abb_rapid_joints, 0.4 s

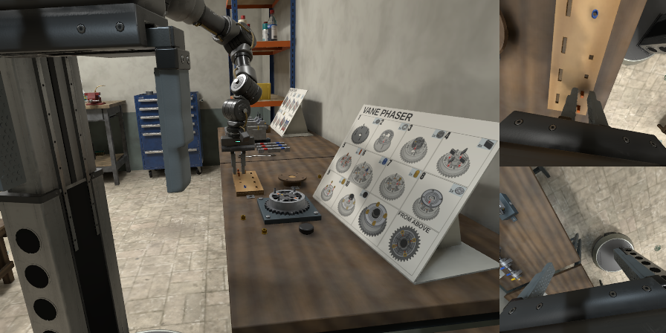R joints 121 73 -133 130 -75 -1 -131, 350 -451 296, 0 0 -100, -100 -9 0, 110. L joints 59 63 -122 117 -37 -36 -124, 248 399 39, 0 0 -100, -96 -28 0, 19. Torso joints 888. Base. Camera 493 -627 352, -19 94 -27, 98 19 -3
T_ROB_R: MoveAbsJ [120.9,72.9,-132.6,130.0,-74.7,-1.2,-131.4], vmax, fine, tool0;
T_ROB_R: g_MoveTo 110.0;
T_ROB_L: MoveAbsJ [58.6,63.3,-122.2,116.9,-36.6,-36.4,-124.1], vmax, fine, tool0;
T_ROB_L: g_MoveTo 19.0;
Set_torso [888.5];
Set_base [0.0,0.0,0.0];

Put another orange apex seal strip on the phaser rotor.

T_ROB_L: MoveAbsJ [58.6,63.3,-122.1,116.8,-36.5,-36.3,-124.1], vmax, fine, tool0;
T_ROB_L: g_MoveTo 0.0;
Set_base [0.1,0.0,0.0];
